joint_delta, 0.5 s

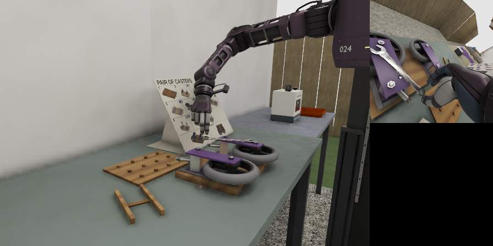R joints 75 74 -109 100 112 -28 -52, 420 -284 107, 0 0 -100, 56 83 -1, 29, tips 13 18 104, 20 59 105, 5 61 105, -8 34 55, -18 32 50. Torso joints 776. Base. Camera 836 448 307, -41 -89 -21, -91 42 1

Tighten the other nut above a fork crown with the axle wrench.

R486495498496496520498501t500499500i500502500m500499500r500500500l500500500 B500500500
